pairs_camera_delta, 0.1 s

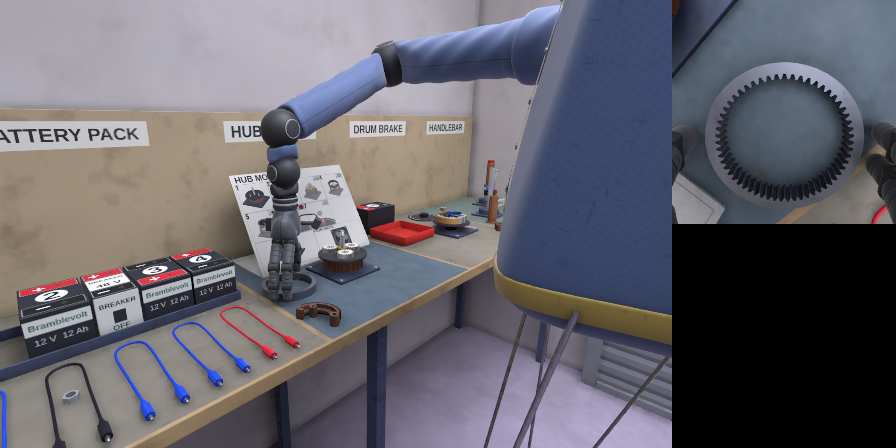R -117 134 903, 1 97 26, -10 26 -96, 148, tips 0 -86 177, 15 85 178, -15 85 178. Base. Camera 386, -2 -97 -25

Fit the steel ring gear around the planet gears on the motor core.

position x=+0 y=+8 z=+2 rotation rx=-0.1 ry=-0.4 rz=+0.0 grip=-9 thumb thumb_x=+0 thumb_y=+4 thumb_z=+0 index index_x=+0 index_y=-4 index_z=+0 middle middle_x=+0 middle_y=-5 middle_z=+0 | base forward=+0 left=+0 turn_left=+0.0
